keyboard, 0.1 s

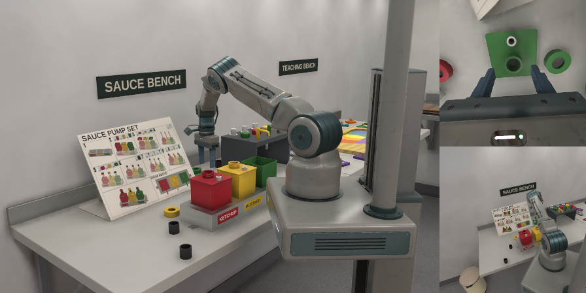R -58 494 1657, 0 100 -1, -62 0 78, 62. Base. Camera 564, 0 25 97, 100 1 0

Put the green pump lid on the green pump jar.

-
